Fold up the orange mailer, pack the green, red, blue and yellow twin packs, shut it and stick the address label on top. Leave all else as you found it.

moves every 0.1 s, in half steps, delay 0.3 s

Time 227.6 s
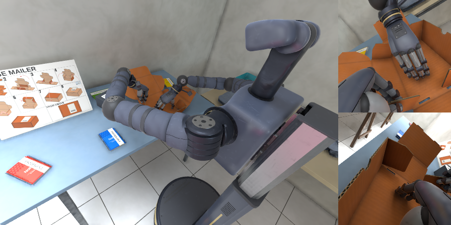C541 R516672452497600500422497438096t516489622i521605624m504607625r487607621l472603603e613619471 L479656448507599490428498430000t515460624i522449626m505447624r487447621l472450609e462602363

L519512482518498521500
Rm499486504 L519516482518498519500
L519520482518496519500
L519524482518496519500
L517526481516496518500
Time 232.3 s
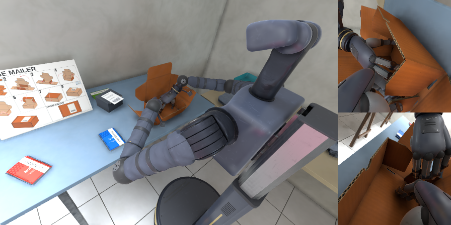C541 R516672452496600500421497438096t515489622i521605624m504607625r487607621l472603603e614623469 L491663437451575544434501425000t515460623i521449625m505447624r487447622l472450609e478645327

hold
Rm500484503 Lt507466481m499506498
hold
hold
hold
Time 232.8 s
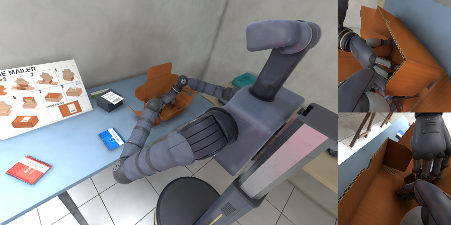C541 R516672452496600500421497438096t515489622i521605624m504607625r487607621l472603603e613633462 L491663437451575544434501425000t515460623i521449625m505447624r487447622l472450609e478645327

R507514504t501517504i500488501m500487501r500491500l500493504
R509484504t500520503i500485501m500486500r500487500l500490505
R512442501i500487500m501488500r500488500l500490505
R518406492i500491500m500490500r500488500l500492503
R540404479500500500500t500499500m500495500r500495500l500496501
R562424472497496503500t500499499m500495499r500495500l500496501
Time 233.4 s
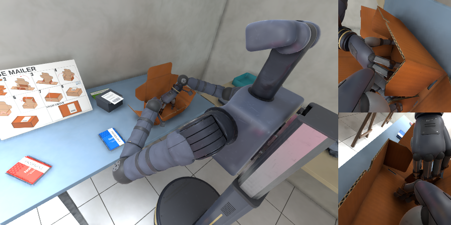C541 R518671452499600500421499438078t516502625i521594626m504596626r487599621l472596607e613632463 L491663438451575543434501425000t515460623i521448626m503447624r487447621l472450609e478645327

R582460466494494509500m500496500r500496500
R598494462492492515500t500504500i500497500m500498500l500499500
R604516461492490517500t501520498i500488499m500493499
R603528465492490515500t499500500i501500500m500499500
R588554476493492511500t499495500i500504500
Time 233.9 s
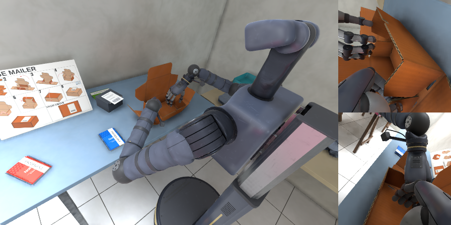C541 R531650446496600499423496437063t515508624i521585626m504587625r487587621l472587609e625626467 L491663438451575543434500424000t516460623i521448626m503447624r487447621l472450609e478645327

R567572487495496505500
R534558504t500496500 Li497525486r501504499
R504530517
R489514522
R483506521
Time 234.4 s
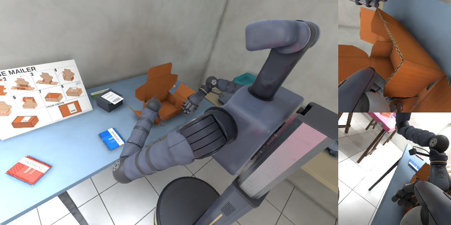C541 R556661438484598493428483432059t515510624i521584625m504584625r487585621l472587609e657624458 L491663438450575543435500424000t516460623i521448626m503447624r487447621l472450609e478645327

R481502520500500500500
R480500522
R480500522
R481502518
R487502511
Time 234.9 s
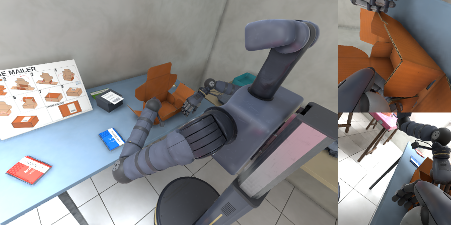C541 R555665443484598492429483432060t515509624i521585625m504585625r487585621l472587609e655626458 L491663438450575543435500424000t515460623i521448626m503447624r488447622l472450609e478645327

R503500507
R547494511
R592488520
R605478542
R595470568500500502500
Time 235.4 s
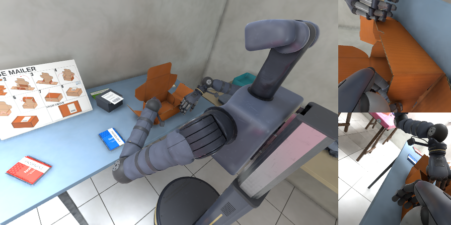C541 R552664447484598492429483432060t515509624i521585625m504585625r487585621l472587609e652627459 L491663438450575543435500424000t515460623i521448626m503447624r488447622l472450609e478645327

R577470590496500507500 Lt506466482
R556474602490502516500
R518486613482506533500
R484498620476508548500
R466506617475508552500
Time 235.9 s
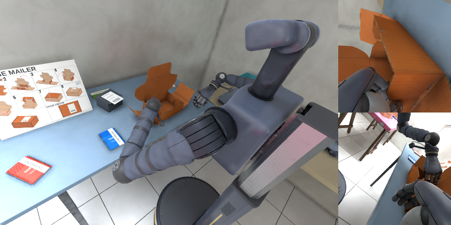C541 R576658461481598492429480432061t515509624i521585625m504585625r487585621l472587609e672608455 L491663438450575543435500424000t515460623i521448626m503447624r488448622l472450609e478645327

R458506609476508550500e400582523
R445506584482508539500
R434506554488504524500
R436504526493502511500
R448502510
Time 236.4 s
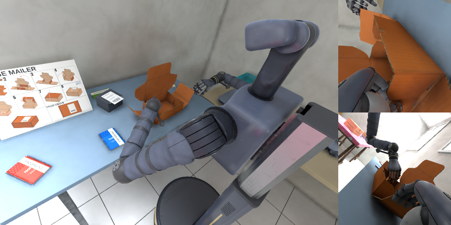C541 R573655491443578476441440445061t515509624i521585625m504585625r487585621l472587609e658624458 L491663438450575543435500424000t515460623i521448625m503448624r488448622l472450609e478645327

R470502503
R489500502502500500500
hold
hold
hold
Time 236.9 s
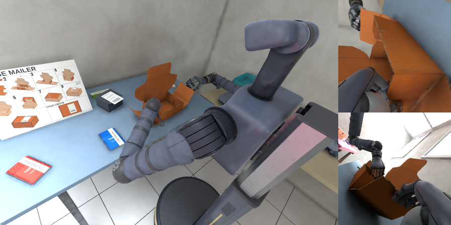C541 R559656499434570473448431450061t515509624i521585625m504585625r487585621l472587609e642630462 L491663438450575543435500424000t515460623i521448625m503448624r488448622l472450609e478645327

hold
R498502500 Li498526486
hold
R498502501
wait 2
R485494501500498498500
R474488498502498499500
R463480491505498497500
R460474486507498497500
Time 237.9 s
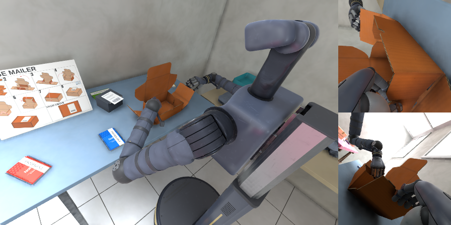C541 R559656498433570473448431450061t515509624i521585625m504585625r487585621l472587609e642630461 L491663438450575543435500424000t515460623i520448626m503448625r488448622l472450609e478645327

R460472478507500496500e507490504
R463472473509504496500
R465472467509504496500 Li498527485r500503499
R463476465509504496500
R461482464509504496500
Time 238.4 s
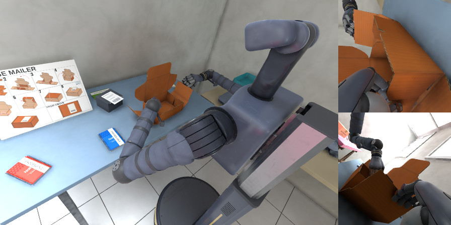C541 R550650495436573475447435446061t515509624i521585625m504585625r487585621l472587609e640628463 L491663438450575543435500424000t515460623i520448626m503448624r488448622l472450609e478645327

R459484464509502496500
R459490464509502498500
R458496461506504499500
R460504462504504501500
R459506464503502503500i501501500e492506498
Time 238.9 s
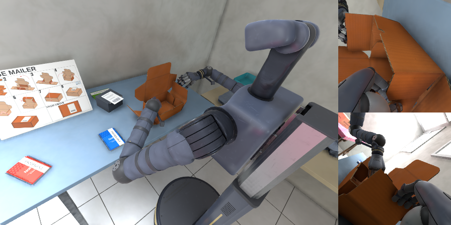C541 R540644486438577485443442442060t515509624i521584625m504585625r487585621l472587609e643628462 L491663438450575543435500424000t515460623i521448626m503448624r487448622l472450609e478645327

R459510464503502503500i501502500
R461516464505504503500t500499500i501503500m500501500r500501500l500501500
R466530469507506504500i500503500
R475542477511508505500t500501500i499500500m500499500r500499500l500498500
R484542488515510506500t501506500i500496500m500498500r500498500
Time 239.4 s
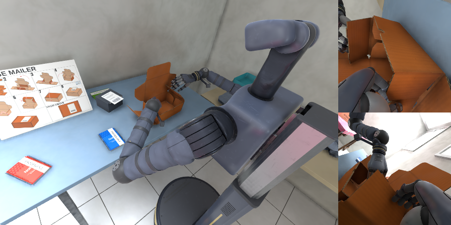C541 R530644476437577490442444441060t515509624i521584625m504585625r487585621l472587609e641630462 L490663438450575543435500424000t515460623i521448626m503448624r487448622l472450609e478645327

R493536496516508504500t501509500i500493500m500497500r500493500l500493500
R501528502516508504500
R506524508513508505500t502507500r500495500l500496500
R511520513506506510500t502506500i500494500m500498500r500497500l500497500 Lt506467483
R515518516499506514500t501505500i500493500m500497500r500497500
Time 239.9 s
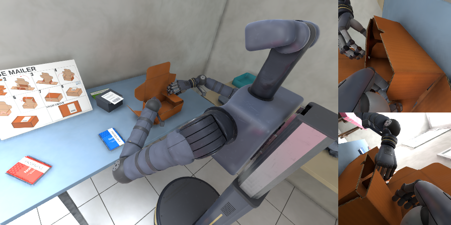C541 R524653471433574503440448439058t514511624i521584625m504583625r487583622l473584609e642635458 L490663438450575543435500424000t515460623i521448626m503448625r487448622l472450609e478645327

R513520513504506511500t500504500r500497500l500497500
R508522510512506503500t500504500i500493500m500497500r500497500l500497500
R498522500523506489500t500504499i500493499m500497499r500497500l500497500
R490520491532506479500i500493499m500497499r500497500l500497500
R488520491537504474500
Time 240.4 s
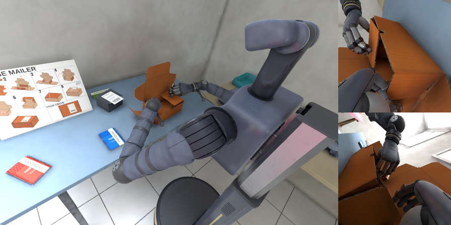C541 R527657473427567512441446440046t515520624i521581626m504580625r487576622l473578609e646639452 L490663438450575543435501424000t515460624i521449626m503448624r487448622l472450609e478645327

R492526492539502474500
R493532494539502472500
R493538494536502471500
R496540499526502475500
R501540506517502479500
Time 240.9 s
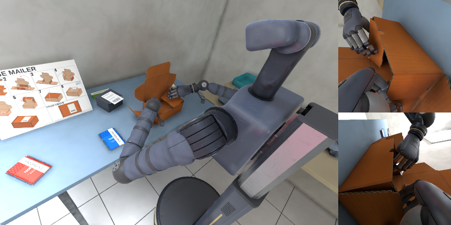C541 R525660472438570535432474431043t515521624i518581625m504577625r487572622l473574609e647633457 L490663438450575543435500424000t515460624i521449626m503448625r487448622l472450609e478645327

R504542511510502484500
R505542515 L500516500
R504542517
R506542520 L501516502
R507544522
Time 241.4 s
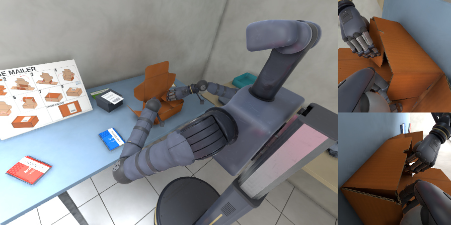C541 R525660471445567550430495429049t516517624i514584624m503577625r487572622l473574609e645632459 L490663438450575543435500424000t515460624i521449626m503448625r487447622l472450609e478645327

R507544524
hold
R505546522
hold
R505548522
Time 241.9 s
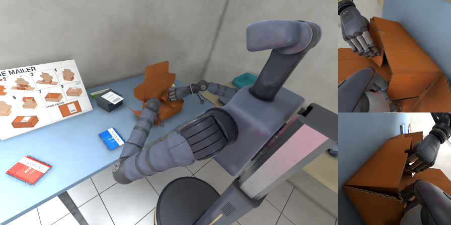C541 R525660472444567549431494428049t516520624i514587624m503580625r487572622l473574609e645631459 L490663438450575543435501424000t514460624i521449625m503447625r487447622l472450609e478645327

R505556522
R505566522
R505574522
R505576522
R505564522
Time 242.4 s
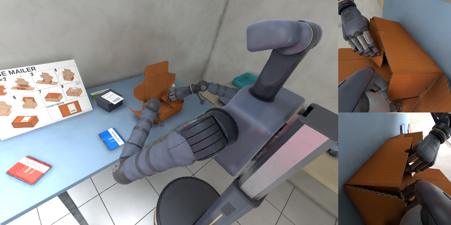C541 R525660472443566549431494428049t516520624i514588624m502580624r487572622l473574609e645631459 L490663438450575543435501424000t514460624i521449625m503447625r487447622l472450609e478645327

R505552522
R503556521
R505566522
R505574522
R505582522
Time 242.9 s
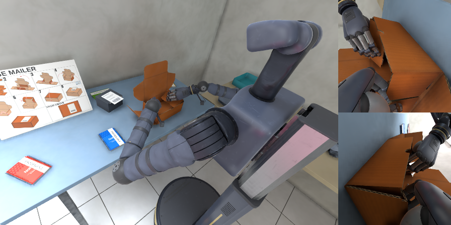C541 R525661472443566549431493428049t515521624i513588624m501581624r487572622l473574609e646632459 L490663438450575544435501424000t514460624i521449625m503447625r487447622l472450609e478645327

R505582522
hold
R493508511498500500500 L494508509498500500500
hold
L494508507i497527484m501505498
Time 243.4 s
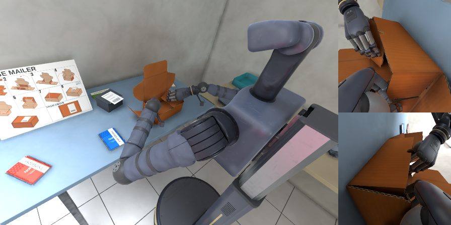C541 R525661472441564549431492428050t514520624i512589623m500581624r487572622l473574609e646632458 L490663437450575543435500424000t514460624i521449625m503447625r487447622l472450609e478645327

Rt499507499
hold
hold
L502512500497500497500
L507518496493500494500
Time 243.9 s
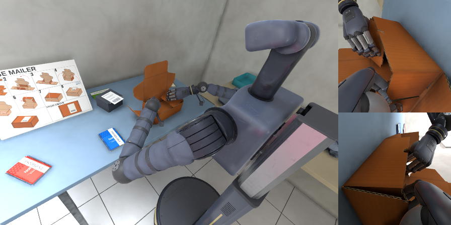C541 R524660472439563548431489428048t517518624i517586625m504577625r487572622l473574609e646632458 L489663438449574544435500424000t515460624i521449625m504447625r487447622l472450609e477645327

L510520494494500492500
hold
hold
hold
R504522507503502488500
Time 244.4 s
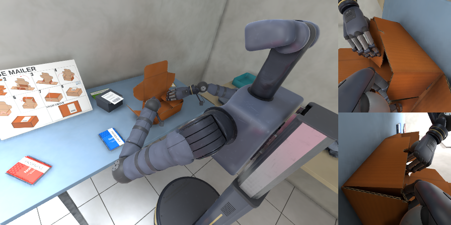C541 R524660472439563548431489428048t517518624i517586625m504577625r487572622l473574609e646632458 L490663438451576543435501424000t514460624i521449625m504448625r487447622l472450609e477645327

R508526510504502482500
R509530513505502481500
R511536515505502481500t499505499
R513542515505502479500
R512546517506504477500
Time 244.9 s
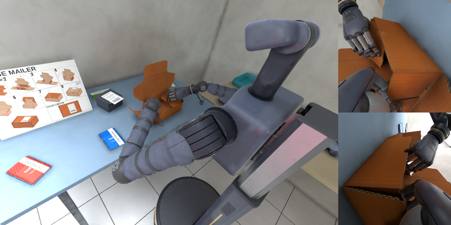C541 R524660472442565549431492428048t517519624i516587624m503578625r487572622l473574609e646632459 L490663438451576543435501424000t514460624i521449625m504447625r487447622l472450609e477645327

R513548515503504478500t499503500
R511552513503504478500
R508552508
R507552506500502482500 Lt509467482r501505498
R507548506493500488500
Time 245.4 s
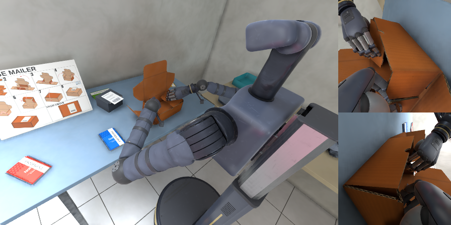C541 R525660472446567551430497429049t516521624i514589624m501580624r487572622l473574609e644631459 L490663438451576543435501424000t514460624i521449625m504447625r487447622l472450609e477645327

R511542507483500494500
R512534509471500501500
R516526512466498506500
R517516516464498512500
R518508519463498516500
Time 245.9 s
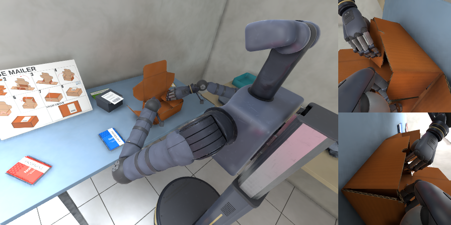C541 R525661472443570544430488430049t514520624i515587624m501580624r487572622l473574609e645631459 L490663438451576543435501424000t514460624i521449625m504448625r487447622l472450609e477645327

R516500520463496518500m501495500
R517494523464496520500
R519494525465496525500
R517498523467498525500i500491500
R509506514484502515500
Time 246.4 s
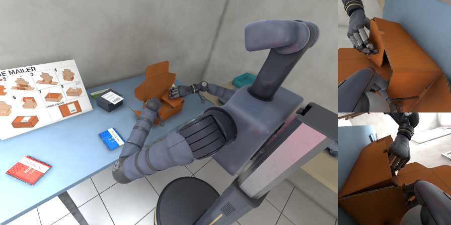C541 R527661474430570517437453438043t515523624i521583625m504578625r487572622l473574609e648635455 L491663438451576543435501424000t515460624i521449625m504448625r487447622l472450609e477645327

R501512504504504501500t501503500i500491500m500497500r500498500l500499500
R494514499522504487500t501504499i500490499r500499500
R489518493531502474500i500491499r500499500
R484522488535502467500t499494501i500494500r500503500l500503500
R483526486535502467500t499496501i501499500m500499500r500501500l500501500
